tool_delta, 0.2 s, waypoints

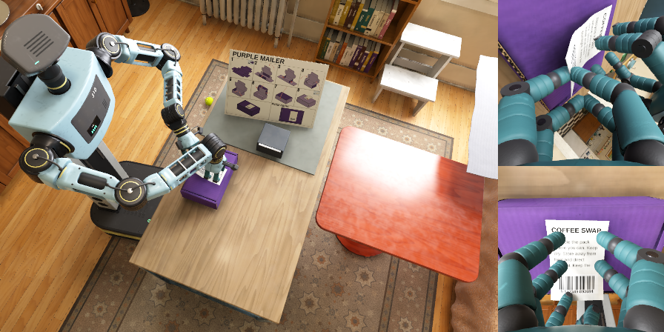R -73 1201 534, -1 100 0, -35 0 -94, 32, tips 18 -24 131, 19 24 131, -19 24 131, -19 -24 131. L -139 1188 563, 44 61 -65, 65 -72 -24, 0, tips 19 -5 126, 19 -15 128, -19 -1 129, -19 8 129. Base. Camera 2094, 4 90 43, 100 -5 0

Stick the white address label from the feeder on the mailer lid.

R500495514501501500501t500500500i500500500m500501500r500500500 L499499501500500500500t500483488i501532479m500533473r500465474 B500500500
